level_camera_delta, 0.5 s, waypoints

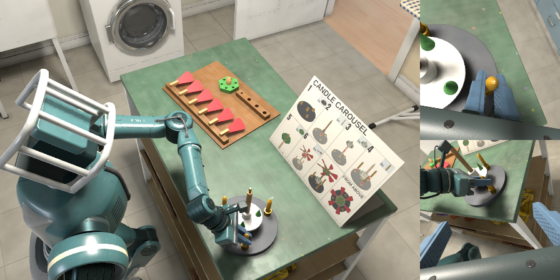R 13 965 296, 37 50 78, 76 31 -56, 110. L 108 1099 524, 64 77 -4, -7 0 -100, 13. Base. Camera 1180, 0 77 64, 100 0 0

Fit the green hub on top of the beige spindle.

R500501500 L498498500500499499513 B500500500
